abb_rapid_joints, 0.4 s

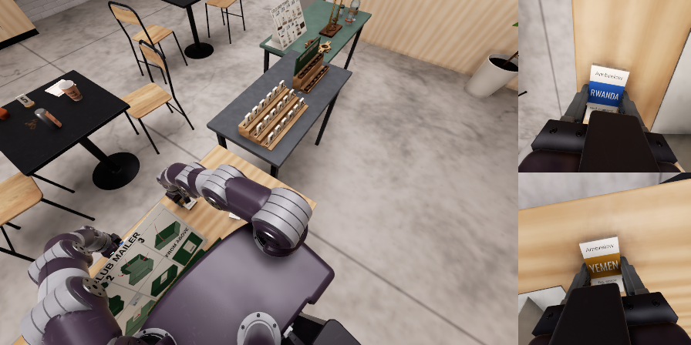R joints -12 100 13 26 0 42 1, 545 -85 792, -1 -1 -100, 21 -98 1, 54. L joints 7 96 9 40 0 34 -92, 543 248 793, 1 0 -100, -100 -9 -1, 55. Torso joints 890. Base. Camera -9 -48 1751, 36 -37 -86, -71 -71 0
T_ROB_R: MoveAbsJ [-12.2,99.5,12.9,25.6,-0.5,42.5,0.7], vmax, fine, tool0;
T_ROB_R: g_MoveTo 54.5;
T_ROB_L: MoveAbsJ [7.0,96.2,9.1,40.4,-0.1,33.8,-91.9], vmax, fine, tool0;
T_ROB_L: g_MoveTo 54.5;
Set_torso [890.4];
Set_base [0.0,0.0,0.0];

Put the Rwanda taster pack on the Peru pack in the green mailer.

T_ROB_R: MoveAbsJ [-12.3,99.1,13.2,25.9,-0.5,42.2,0.8], vmax, fine, tool0;
T_ROB_R: g_MoveTo 45.3;
T_ROB_L: MoveAbsJ [7.0,96.0,9.2,40.6,0.0,33.5,-92.0], vmax, fine, tool0;
T_ROB_L: g_MoveTo 64.9;
Set_base [0.2,-0.1,0.0];
